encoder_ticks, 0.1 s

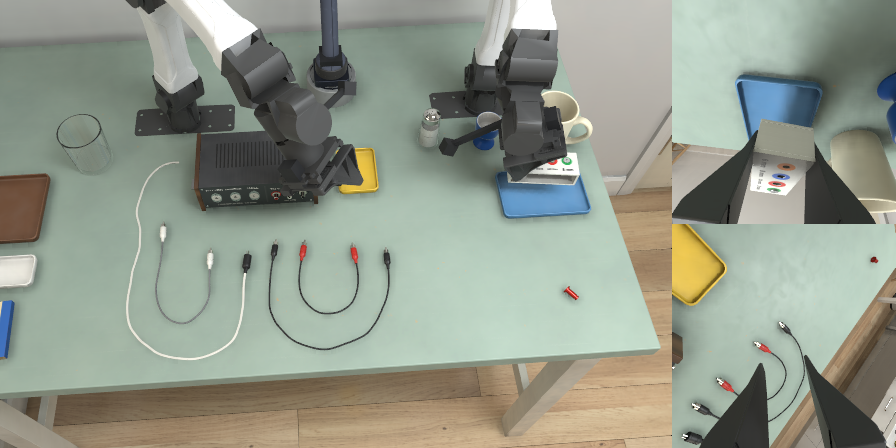R joints 39 4 102 41 81 72, 332 9 149, 31 45 -84, 41 73 55, 38. L joints 7 -13 125 67 116 90, 277 309 80, 7 43 -90, -99 13 -1, 47. Camera 926 -44 998, -51 3 -86, 7 100 -1
2494,2096,3214,2515,2972,2866,38,2128,1902,3468,2813,3368,3067,47

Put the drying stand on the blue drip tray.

2509,2057,3257,2481,3013,2861,38,2086,1961,3474,2765,3365,3093,43
